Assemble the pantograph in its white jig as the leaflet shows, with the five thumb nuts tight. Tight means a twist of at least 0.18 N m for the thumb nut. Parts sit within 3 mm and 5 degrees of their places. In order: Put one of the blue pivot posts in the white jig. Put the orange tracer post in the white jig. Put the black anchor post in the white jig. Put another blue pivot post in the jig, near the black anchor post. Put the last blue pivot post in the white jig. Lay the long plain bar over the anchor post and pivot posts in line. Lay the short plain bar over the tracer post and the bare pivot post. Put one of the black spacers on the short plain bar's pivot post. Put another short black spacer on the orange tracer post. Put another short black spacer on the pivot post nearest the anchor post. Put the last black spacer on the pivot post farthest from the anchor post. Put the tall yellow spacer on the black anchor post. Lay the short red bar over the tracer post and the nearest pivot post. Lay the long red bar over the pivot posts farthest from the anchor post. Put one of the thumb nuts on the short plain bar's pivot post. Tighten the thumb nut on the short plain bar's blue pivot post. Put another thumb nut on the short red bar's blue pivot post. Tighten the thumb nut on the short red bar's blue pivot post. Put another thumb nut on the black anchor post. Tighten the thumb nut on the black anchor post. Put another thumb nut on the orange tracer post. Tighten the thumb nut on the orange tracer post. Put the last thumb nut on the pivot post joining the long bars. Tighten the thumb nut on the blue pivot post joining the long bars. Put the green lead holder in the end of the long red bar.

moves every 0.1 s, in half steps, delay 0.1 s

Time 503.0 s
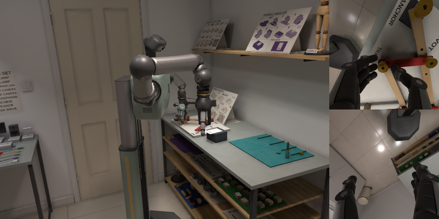C515 R540605545500600499521501598126t500425645i523574647m500574647r477574647e474528513 L530680818499600500553500585027t500523645i523478646m500478647r477479647e487552789

L497498499500478500500t500495500i500504500m500499500r500505500
Lt500496500i500504500r500504500
Lt500499500i500499500m500501500r500501500
L497498499500506500500t500494498i500502499m500506499r500503499
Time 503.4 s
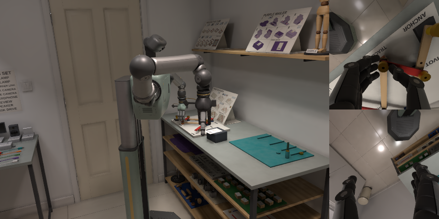C515 R540605545500600499521501598126t500425645i523574647m500574647r477574647e474528513 L530680818500600500537500593023t500519645i523482646m500478647r477484647e487553789

L497498499500534500500t500488495i500505498m500509498r500505498e502500499
L499498498500564500500t500484493i500508498m500511497r500508497
L499498498500578500500
L497498497500580500500i500505499m500512497
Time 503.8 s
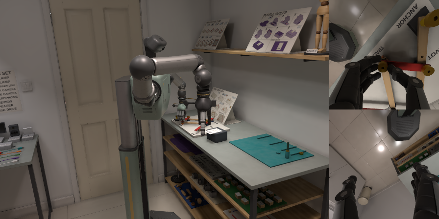C515 R539605545500600499521501598126t500425645i523574647m500574647r477574647e474528513 L530680818499600500558500581019t500516644i523486645m500479647r477488645e488552788

L497498497499580498500t500488495m500513496
L495498497501580497500t500489496i500501500e506490498
L495498497502580499500t500490496i500499500
L493498498500578500500t500491497m500512497r500499501
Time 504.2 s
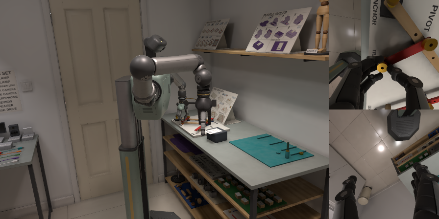C515 R540605545500600499521501598126t500425645i523574647m500574647r477574647e474528513 L531680817500600501596500527019t500515644i523490644m500479647r477492644e492549788

L493498498500580500500t500491497m500511497
L496498499501580497500t500492497i500499501
L494498500501580497500i500499501r500499501
L494498500500580500500t500492497m500510497
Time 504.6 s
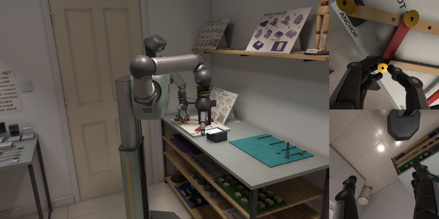C515 R540605545500600499521501598126t500425645i523574647m500574647r477574647e474528513 L530680817499600501597501476020t500516644i523489644m500479647r477491644e494547787

L494498500500580500500t500493497i500499500m500509497r500499500e512494498
L494498500500580500500i500499500m500509498r500499500
L493498498500580500500t500493498
L491498497500576500500m500508498
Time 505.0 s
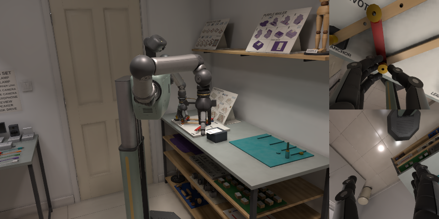C515 R540605545500600499521501598126t500425645i523574647m500574647r477574647e474528513 L531680817500600501566501425019t500517644i523488645m500480647r477490645e498545787

L489498497500546500500t500492497
L492498501500518500500t500492497
hold
Li500499500m500507498
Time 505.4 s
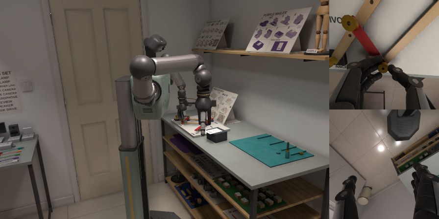C515 R539605545500600499521501598126t500425645i523574647m500574647r477574647e474528513 L530680817500600500535500406020t500517645i523488645m500480647r477489645e500544786

Lt500494498m500505498
Lt500498499i500499500m500502499
Lt500501500i500501500m500499500
Li500499500r500499500
Lt500501500m500499500r500498500
Li500498500m500499500
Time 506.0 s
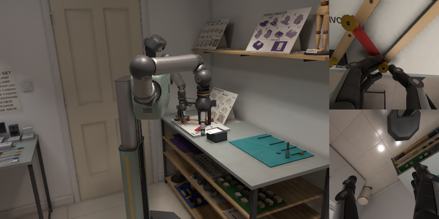C515 R540605545500600499521501598126t500425645i523574647m500574647r477574647e474528513 L530681817499600500535500406023t500519645i523487645m500479647r477489645e500544786

Lt500502500i500497500m500496500r500496500
Lt500506500i500492501m500494500r500491501
Lt500507500i500492501m500496500r500490501
Li500493501m500499500r500492501
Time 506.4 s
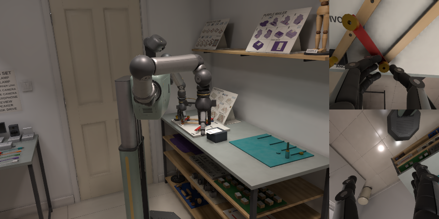C515 R540605545500600499521501598126t500425645i523574647m500574647r477574647e474528513 L530680817499600500535501406028t500521645i523484645m500476647r477485645e500544786

Lt500503500m500502500r500495501
Lt500501500
Lt500499500
Lr500499500
Li500499501
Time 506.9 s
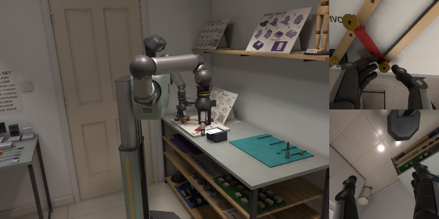C515 R540605545500600499521501598126t500425645i523574647m500574647r477574647e474528513 L530680817499600500535501406032t500526645i523477646m500476647r477477647e500544786

hold
Li500499500
L497498499501494497500
L499498498502464499500
L499496498500432500500e482510504
L500498500500416500500
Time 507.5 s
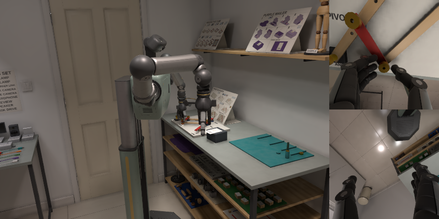C515 R540605545500600499521501598126t500425645i523574647m500574647r477574647e474528513 L530680817500600501552501414032t500525645i523476646m500476647r477476647e498545787

L498498501500412500500
L497498499500412500500
L499498498500412500500t500498500i500501500m500502500r500502500
L499498498501414502500t500494500i500504500m500506500r500505500e480514504
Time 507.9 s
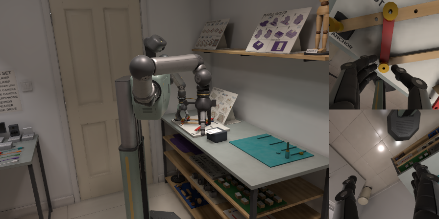C515 R540605545500600499521501598126t500425645i523574647m500574647r477574647e474528513 L530680817500600501593500463032t500525645i523476646m500476647r477476647e495547787

L498498501501420502500
L498498501500450500500t500494500i500504500m500506500r500505500
Lt500495500i500504500m500500499r500505500
Lt500499500i500504500
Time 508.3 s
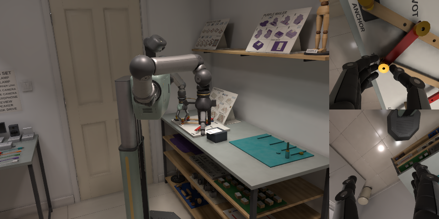C515 R540605545500600499521501598126t500425645i523574647m500574647r477574647e474528513 L530680817499600501600501508024t500521645i523479646m500480647r477481647e492549788

L499498498500500500500i500504500
Lt500493497i500502499m500507498r500502499
L497498499500504500500t500486494i500504498m500511497r500505498
L497496499500530500500t500481492i500506497m500514497r500507497
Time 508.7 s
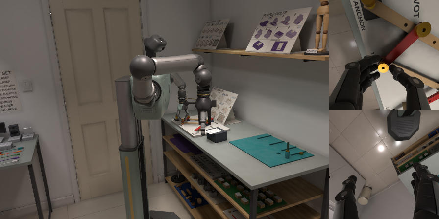C515 R540605545500600499521501598126t500425645i523574647m500574647r477574647e474528513 L530680817499600501600501509023t500519645i523484646m500479646r477485646e492549788

L497496499500556500500
L495498497499566498500i500504499m500515496r500504498
L492496496499570498500t500485494
L492496496500570500500t500487495r500501500
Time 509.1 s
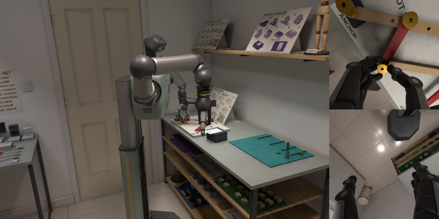C515 R540605545500600499521501598126t500425645i523574647m500574647r477574647e474528513 L531681817500600500595500470019t500515644i523489644m500479647r477491643e495547787

L493496498502570499500t500489496i500500501r500500501e508492497
L493498498500570500500t500490496i500499501m500514496r500499501
L494498500500570500500t500491497i500498501m500511497r500498501
L494498500500570500500t500492497i500498501
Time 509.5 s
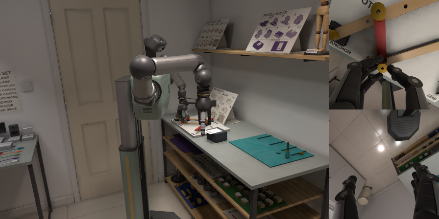C515 R540605545500600499521501598126t500425645i523574647m500574647r477574647e474528513 L531680817500600501568501427020t500515644i523489644m500478647r477491644e498545787

L489498497500566500500t500493498i500497501m500511497r500498501
L489498497500542500500t500494498
L487498498500516500500t500495498m500508497r500498501
Li500498500m500507498
